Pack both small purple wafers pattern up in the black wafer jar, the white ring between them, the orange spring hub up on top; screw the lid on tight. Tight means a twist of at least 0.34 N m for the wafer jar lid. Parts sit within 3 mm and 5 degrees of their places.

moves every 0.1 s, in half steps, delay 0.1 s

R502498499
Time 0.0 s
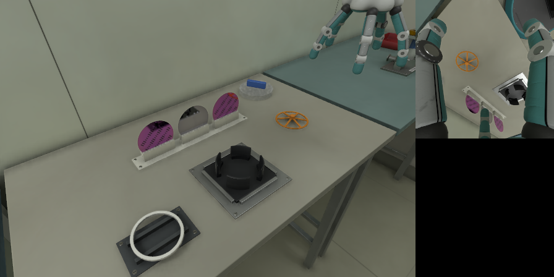C537 R583549391500600500416500445158t500410647i585472647m553573647r447573647l415472647e599419317

Ri502499499l498499499
Ri510497495l490497495
Ri519494489l481494489
Ri518494489l482494489
Ri516495489l484495489
Ri512496491l488496491
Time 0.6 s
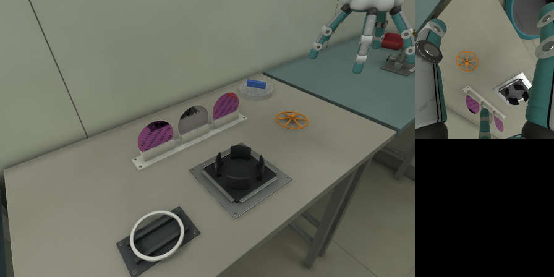C537 R583549391500600500416500445158t500410647i601467638m553573647r447573647l399467638e599419317

hold
hold
R499500498
R493502499500494500500t500504500m498497500r502497500
R481502503500486500500t500507500m496494500r504494500
R465506507497476499500t500510500m494492500r506492500
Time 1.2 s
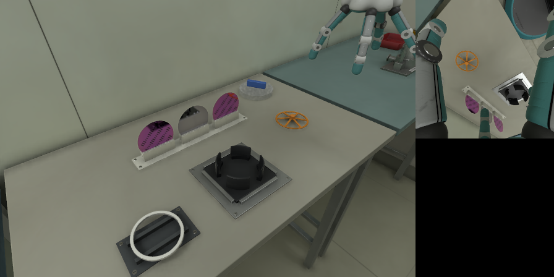C537 R582550391500600500417500444158t500411647i613463629m552572647r448572647l387463629e599419318

R452510512496470497500t500510500m494492500r506492500
R446512513498464496500t500509500m494492500r506492500
R443512513499462498500t500507500m494491500r506491500
R442512511499462498500t500505500m494491500r506491500
R443514513498464496500t500505500m494491500r506491500
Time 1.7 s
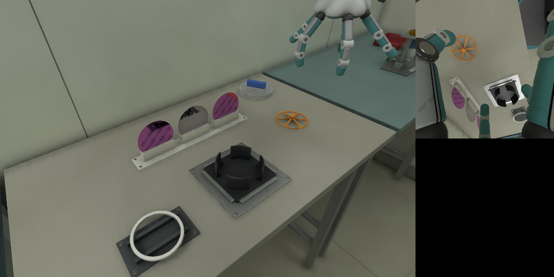C537 R569553394503600498436500423131t500426647i613463629m543559647r457559647l387463629e593423323

R443516513498464496500t500506500m493491500r507491500
R443516513499462498500t500507500m493491500r507491500
R445516512499462498500t500508500m493491500r507491500
R445516512499464498500t500508500m493491500r507491500
R443518513498464496500t500508500m493491500r507491500
